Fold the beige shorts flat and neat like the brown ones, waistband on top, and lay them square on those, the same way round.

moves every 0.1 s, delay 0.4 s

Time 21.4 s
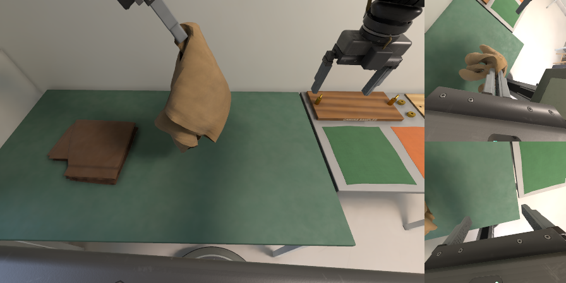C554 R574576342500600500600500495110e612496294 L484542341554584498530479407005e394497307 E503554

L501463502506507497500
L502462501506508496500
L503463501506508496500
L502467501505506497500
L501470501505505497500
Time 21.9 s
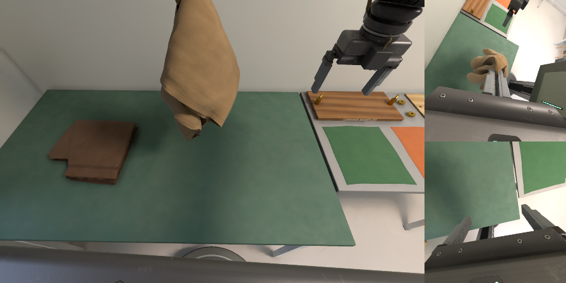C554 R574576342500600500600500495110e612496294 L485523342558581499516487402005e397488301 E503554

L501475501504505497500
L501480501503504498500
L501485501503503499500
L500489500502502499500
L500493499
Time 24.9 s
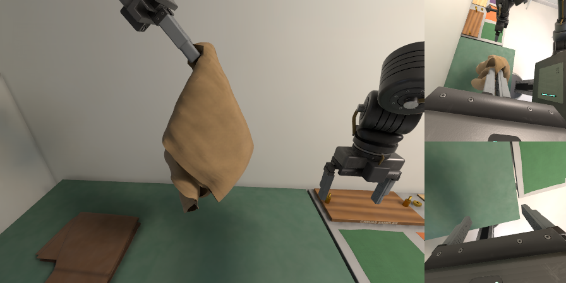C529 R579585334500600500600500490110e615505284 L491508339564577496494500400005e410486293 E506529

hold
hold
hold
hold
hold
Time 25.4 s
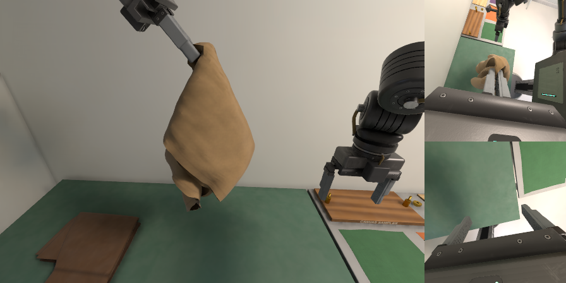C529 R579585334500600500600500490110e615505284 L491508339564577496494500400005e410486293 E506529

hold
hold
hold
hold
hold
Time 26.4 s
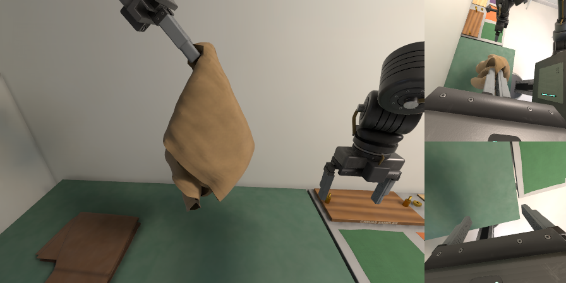C529 R579585334500600500600500490110e615505284 L491508339564577496494500400005e410486293 E506529

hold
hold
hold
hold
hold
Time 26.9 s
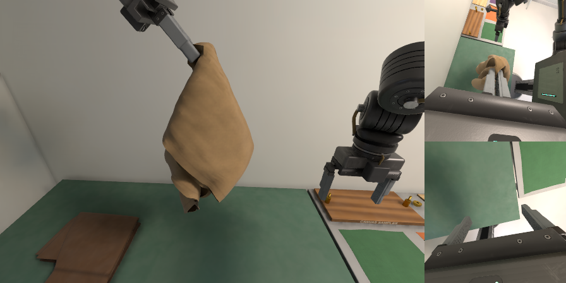C529 R579585334500600500600500490110e615505284 L491508339564577496494500400005e410486293 E506529

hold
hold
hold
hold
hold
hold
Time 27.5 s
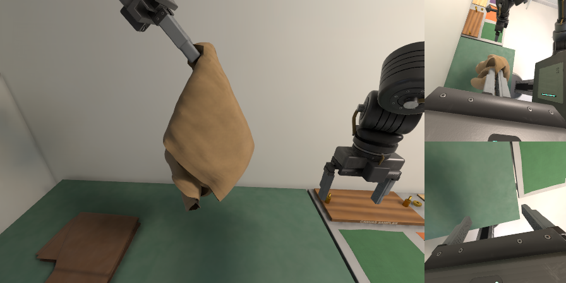C529 R579585334500600500600500490110e615505284 L491508339564577496494500400005e410486293 E506529

R498500500501499501500
R497501499503498502500
R495502499505498504500
R494502499506497506496
R492502499508496507500
R490502499510495508494
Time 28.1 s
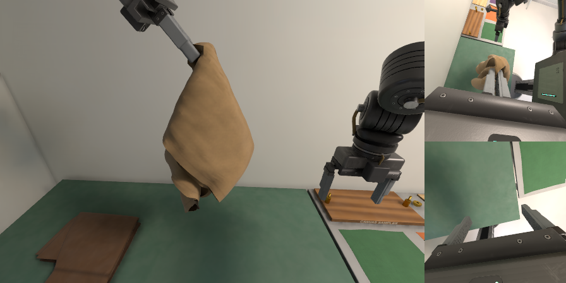C529 R579585334500600500600500491110e615505283 L491508339564577496494500400005e410486293 E506529

R488503498511494510500
R486504498512493511497
R486504499513492511500
R486504499514492512500
R486504499514493512500
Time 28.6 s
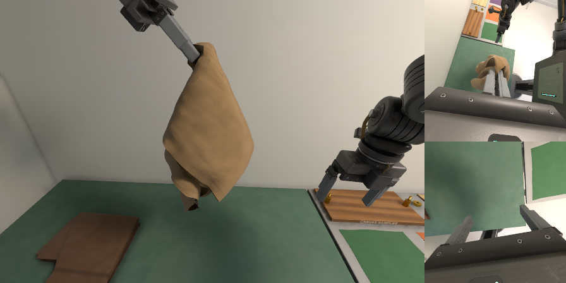C529 R575587333488598514599513499103e626511277 L491508339564577496494500400005e410486293 E506529

R486504498513493512495
R485503498513493512500
R485504498513493512497
R485504499514492512500e518525483
R486504499514492511497e516527485
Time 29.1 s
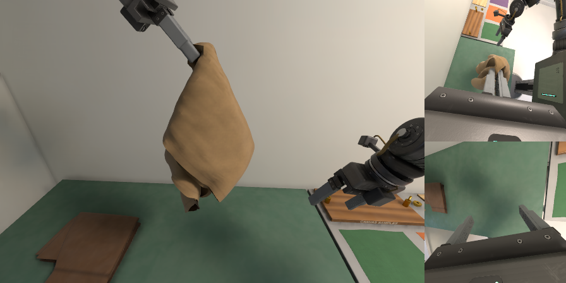C529 R568589333466588533594530517095e639523269 L491508339564577496494500400005e409486293 E506529

R486503499514493511500e515529486
R486504498513493512500e513530487
R486504498513493512500
R486504498513492512495
R486504499513492512500
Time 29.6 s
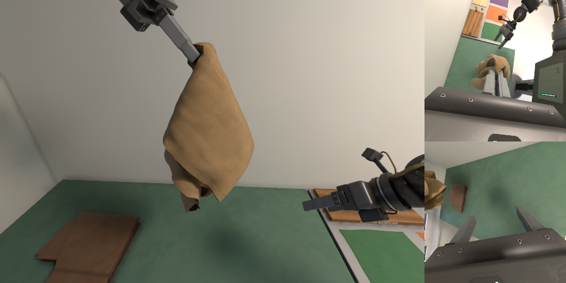C529 R560591332444569546583542537089e648537261 L491508339564577496494500400005e410486293 E506529

R486504499514493512497
R486504499514493511500
R486504498513493511497
R486504499513493512500
R485504499513493512500
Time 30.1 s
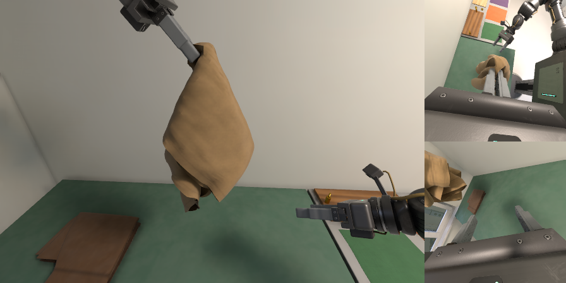C529 R553593332427547550569547556084e652548258 L491508339564577496494500400005e410486293 E506529

R486504499514492512500
R486503498514492512495
R486504498513493512500
R486504499513493511497
R486504499513493511500
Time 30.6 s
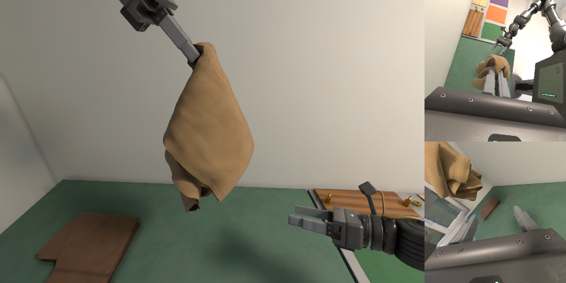C529 R545595331414517547550542576078e651564261 L491508339564577496494500400005e410486293 E506529

R485503499514493512497e484524523
R485504498514493512500e481527523
R485504499513493512500
R486504499513493511500
R486504499513493511495
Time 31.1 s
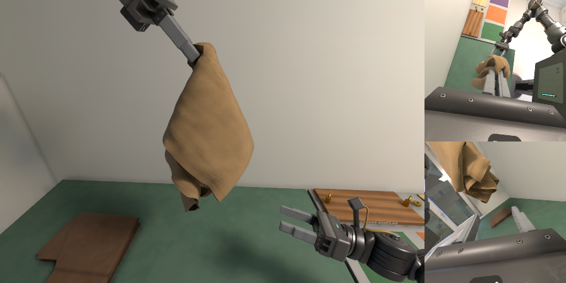C529 R539597331408491537533532589070e647574268 L491508339564577496494500400005e410486293 E506529

R487504498512493510500
R488503498510494509500
R490502499509496508500
R492502499507496507500
R494501499505497505500
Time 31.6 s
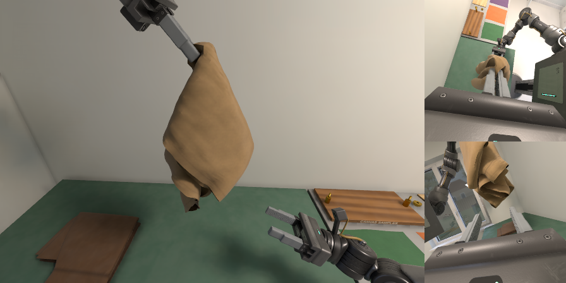C529 R531599330409463518514513598062e634591280 L491508339564577496494500400005e410486293 E506529

R496501499504498503500
hold
hold
hold
L500499499502501499500
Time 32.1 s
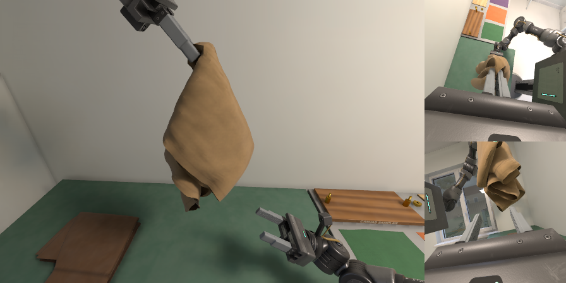C529 R527600330413451506506501600062e626600284 L491508339564577496494500400005e410486293 E506529

L499499499503503500500
L499499499504505501500
L499499498505506501500
L500499498507508501500
L499499498509510502500
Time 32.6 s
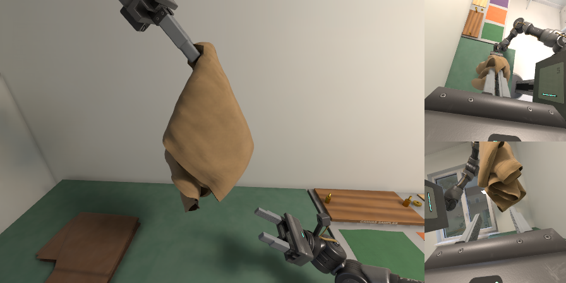C529 R527601330413450505506500600062e626600284 L491508339564577497492502400005e409486293 E506529

L498499498510511502500
L499499497511513502500
L499499496511513503500
L499499497512513503500
L499499497512514503500
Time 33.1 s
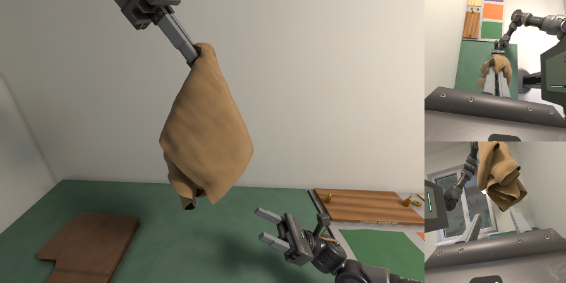C529 R527601330413450505506500600062e626600284 L491508338561579497479512403005e411484291 E506529

L498499497512514502500
L498499497511513502500
L498499497511513503500
L498499497512513503500
L499499497512514503500
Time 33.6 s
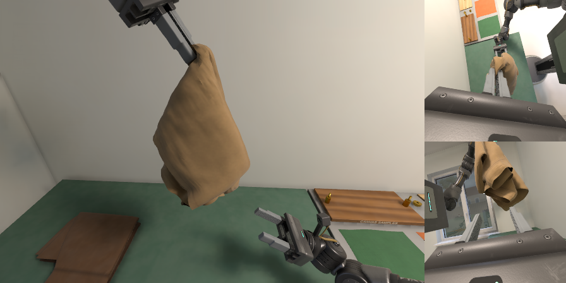C529 R527600330413450505506500600062e625600284 L490508337556583499456529415005e412480286 E506529

L499499497510514503500
L498500497509515504500
L498499498509515504500
L499499498509515504500
L499499497509515504500
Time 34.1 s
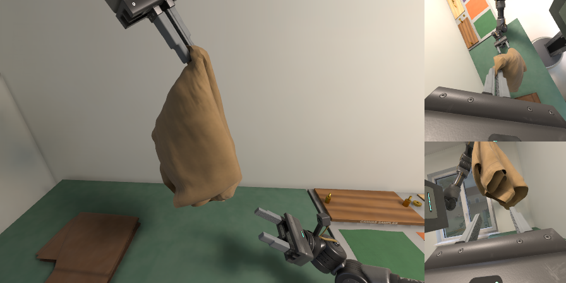C529 R527600330413450505506500600062e625600284 L490508336552585503436542435005e413478281 E506529

L498499496509515504500
L498499497509515503500
L498499497509515503500
L498499497509515504500
L499499497509515504500
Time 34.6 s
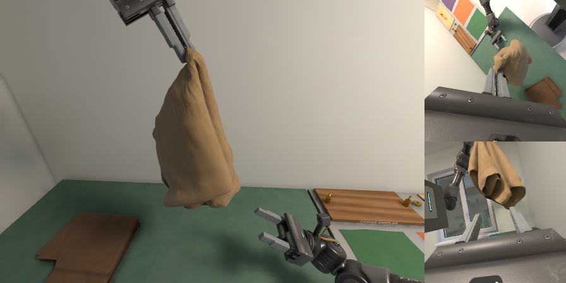C529 R527601330413450505506500600062e625600284 L489508335546589504418544465004e417474276 E506529

L499499497509516504500
L499499497508515504500e507497497
L498500497507515504500
L498500498507516504500
L498499498507516504500e510497497
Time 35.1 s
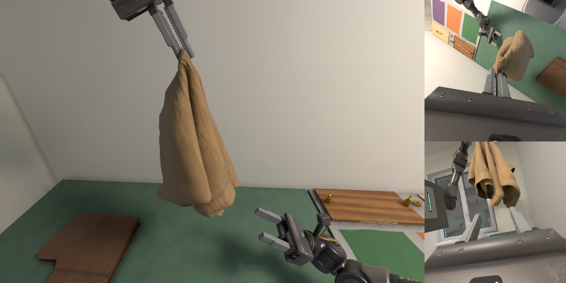C529 R527600330413450505506500600062e626600284 L488508333542591506410542492004e419472273 E506529

L499498496506516505490
L499499496506516505500
L499499497506516505500
L498500497505517504500
L498499497505517504500
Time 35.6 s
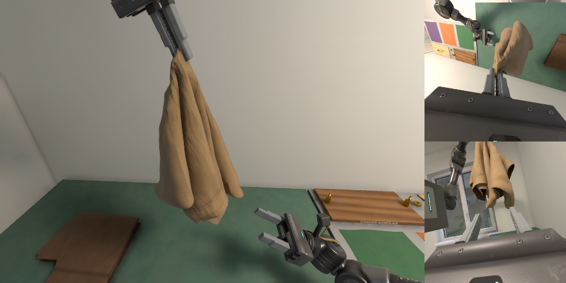C529 R527601330413450505506500600062e626600284 L487508332536593506409533526004e424471270 E506529

L498499497506516504500
L499499497506516504500
L499499497505515504500e508499497
L499499498505513504500
L499499499504511503500
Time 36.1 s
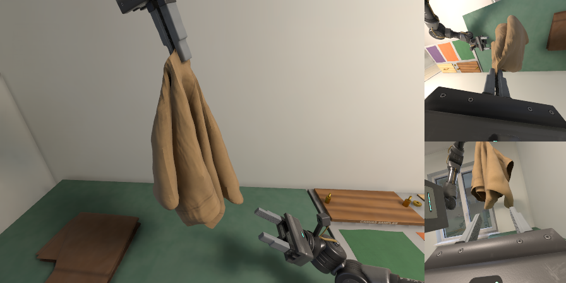C529 R527601330413450505506500600062e626600284 L487508331531595506417524551004e427469267 E506529

L499500498503509503500
L499499498502507502500
L499499498502505501500
Le501501502
hold
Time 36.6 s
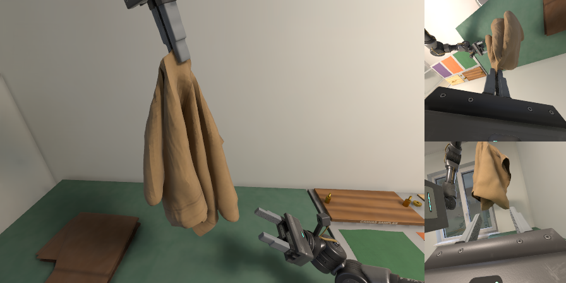C529 R527601330413450505506500600062e625600284 L486508330526596507432513572004e431468264 E506529

hold
hold
hold
hold
hold
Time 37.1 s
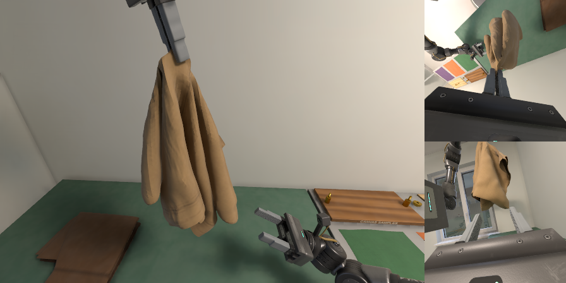C529 R527600330413450505506500600062e626600284 L486508330525596508435511575004e431468264 E506529

hold
hold
hold
hold
hold
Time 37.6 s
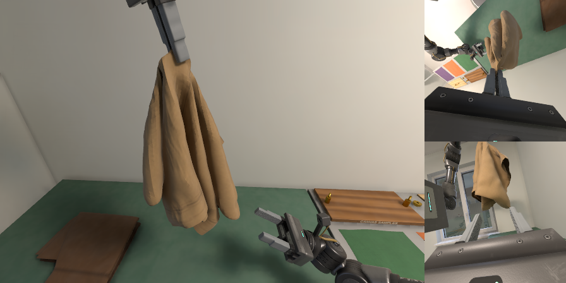C529 R527600330413450505506500600062e626600284 L486508330525596508435511575004e432468264 E506529

hold
hold
hold
hold
hold
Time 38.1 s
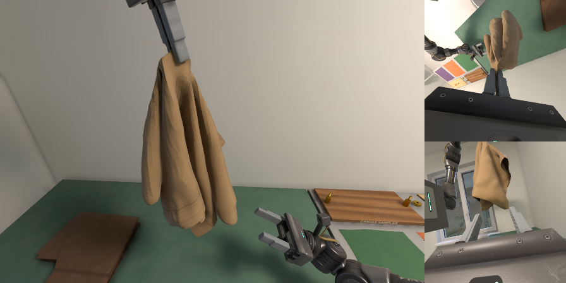C529 R527600330413450505506500600062e626600284 L486508330525596508435511575004e432468264 E506529

hold
hold
R498500500501502500500
R496501500502503500500
R493503500503506500500
R492504499504508500497
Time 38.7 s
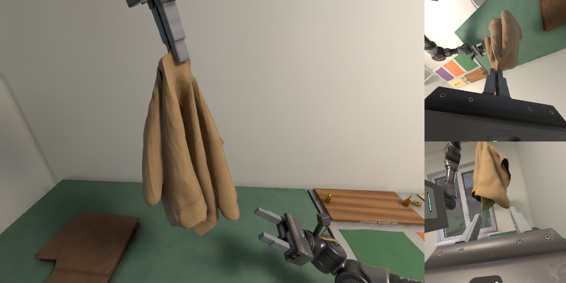C529 R527600330413450505506500600062e626600284 L486508330525596508435511575004e432468264 E506529

R490504499505510500500
R488505499506512499500
R487505500507513499500e492505504
R487505500507513499500
R487506499506512500500
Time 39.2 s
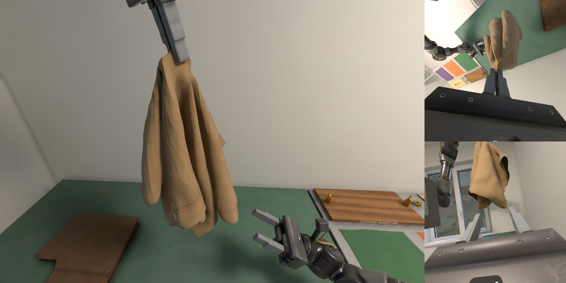C529 R524602330414450511515495599059e625601284 L486508330525596508435511575004e432468264 E506529

R487506499506512500500
R487506499506513499500
R487505500507513499500
R487506499507513500500
R487505500506513500500
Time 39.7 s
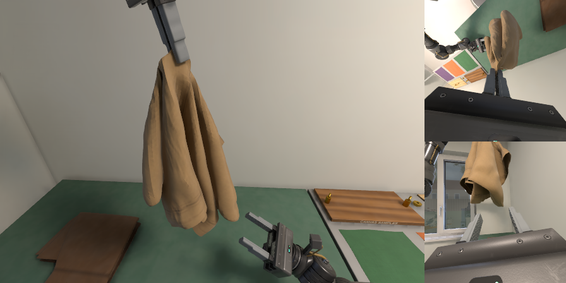C529 R517605330418449524536484592059e621604285 L486508330525596508435511575004e432468264 E506529

R489505499505511499500
R491504499505509499500
R493503500504507500500e489507502
R495502500502505500500
R497500500501503500500
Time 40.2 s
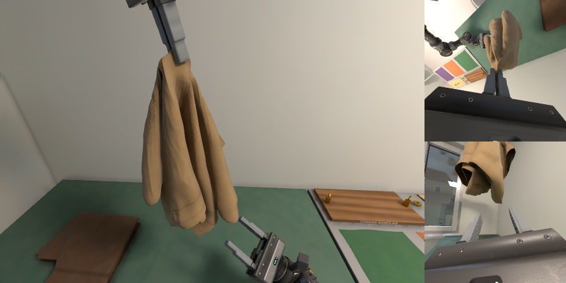C529 R511608330424446536556474579059e615612284 L486508330525596508435511575004e432468264 E506529

hold
hold
hold
R499498501500500500497 L500499500
R497495502500500500496
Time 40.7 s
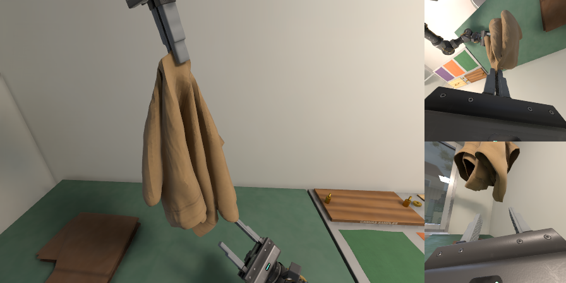C529 R508609330427445540563469571059e610616285 L486508330525596508435511575004e431468264 E506529

R495491504
R493489506
R491486508
R490483510500500500497
R489482510
R487484510
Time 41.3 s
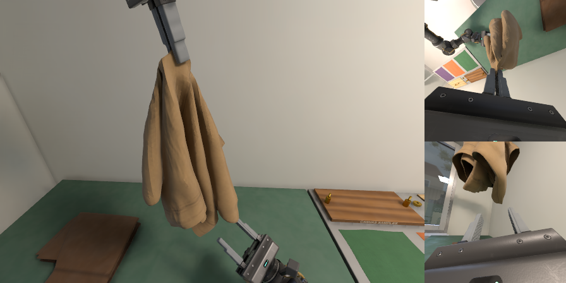C529 R507606331427445540563469571055e610615286 L486508330525596508435511575004e431468264 E506529

R486485509
R485485509e489492513
R484486509
R484487509
R486489508
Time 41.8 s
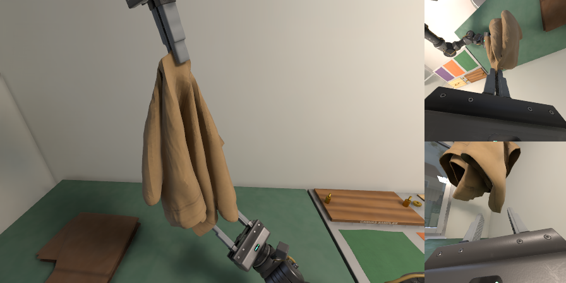C529 R500598336427444540563469571052e606612292 L486508330525596508435511575004e431468264 E506529

R488490506
R491492504
R494494503
hold
hold
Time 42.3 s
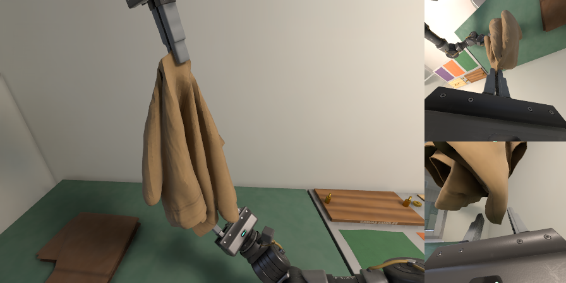C529 R493591341427445540563469571052e600609297 L486508330525596508435511575004e432468264 E506529

hold
R500500499500500500483
hold
hold
hold
R500500500500500500490
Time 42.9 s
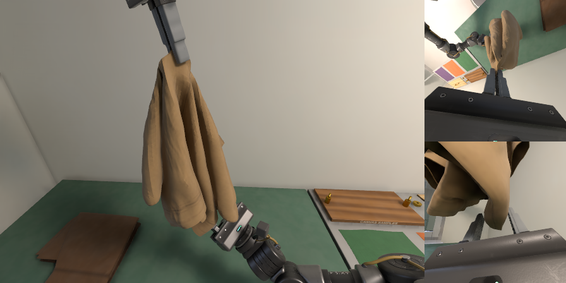C529 R491590342427445540563469571052e598608298 L486508330525596508435511575004e431468264 E506529

R500500500500500500490
R500500500500500500492
hold
hold
hold
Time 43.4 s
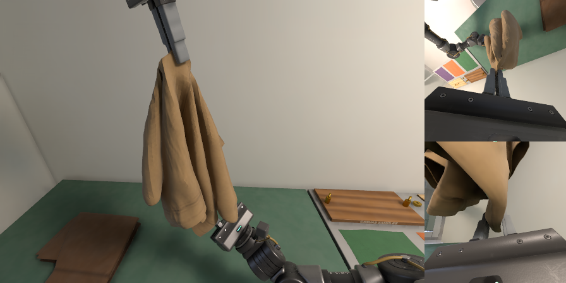C529 R491590342427445540563469571025e598609298 L486508330525596508435511575004e431468264 E506529

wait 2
R500499500500500500491
R500499500500500500491
R500499499500500500495
R500500499
hold
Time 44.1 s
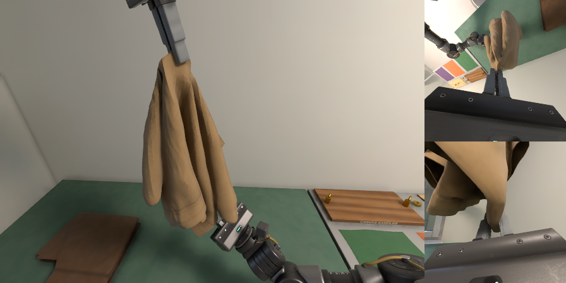C529 R491590342427445540563470571011e598609298 L486508330525596508435511575004e431468264 E506529

hold
hold
hold
hold
hold
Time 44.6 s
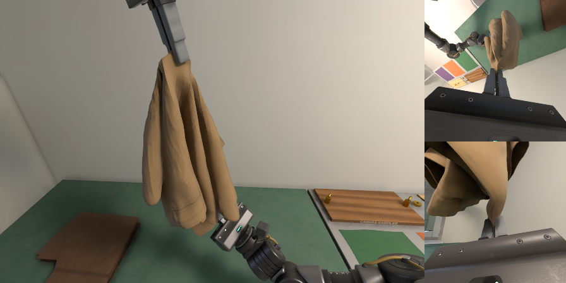C529 R491590342427445541563470571003e598609298 L486508330525596508435511575004e431468264 E506529

hold
R502499500499499499500 L498500500499499499500
R504497500498498498500 L496501500499498499500
R507495500497497497500 L494503500498496498500
R510494499495497496500 L493504500497494497500
R513493498493496495500 L491506501496493496500e484506513
R515491499492496493500e527470501 L489507502495491495500e481508517
R518489500491495492500e531463500 L487509502494490494500e476510518
R520488499490494491500 L485510502493489494500e471512518
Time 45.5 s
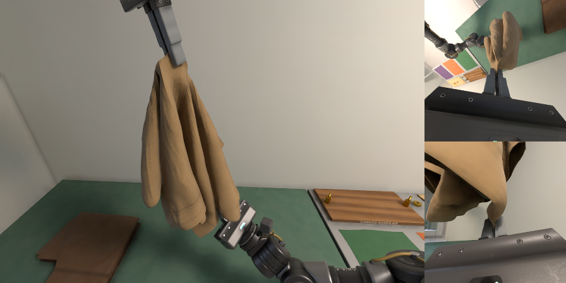C529 R494588342424449540559471575003e604604298 L484510330528596507431515571004e428469266 E506529

R521488499490493491500 L483510502492488493500e468514517
R520487498490493491500 L483510502492487493500
R520488499489493491500 L484510502493487493500
R521487499489493491500 L484510502493487493500
R521487499489493491500 L484510502493487493500
